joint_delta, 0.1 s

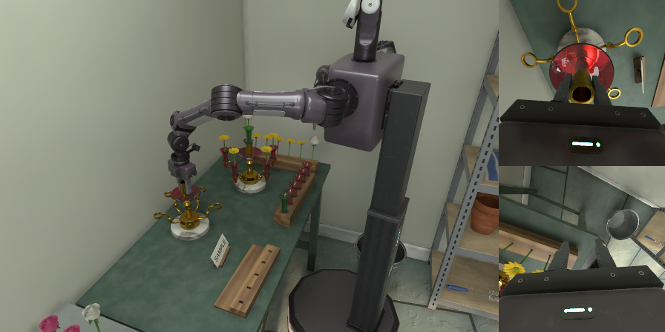R joints 100 84 -122 104 -68 -4 -20, 373 -446 191, 0 0 -100, -78 -62 0, 44. L joints 99 38 -134 65 -57 22 -156, 578 366 199, 0 0 -100, -99 11 0, 33. Torso joints 848. Base. Camera -299 1187 984, 49 -71 -51, -83 -56 -3

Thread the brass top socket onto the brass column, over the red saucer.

L497498500499502499501511 B500500500
